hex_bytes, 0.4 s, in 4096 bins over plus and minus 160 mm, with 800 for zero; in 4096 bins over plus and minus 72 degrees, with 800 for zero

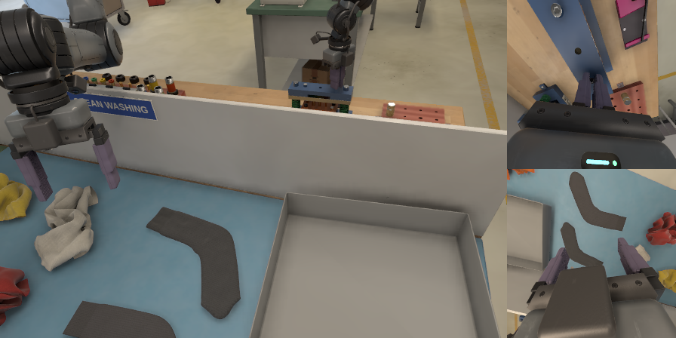R -300 341 376, 4 97 -24, -99 0 -16, 94. L 222 569 1031, 0 100 0, 81 0 58, 10. Base. Camera 727, -6 66 75, 100 9 0

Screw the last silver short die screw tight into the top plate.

8008008008008008000008017FB8028037FBD9FFF7800800800
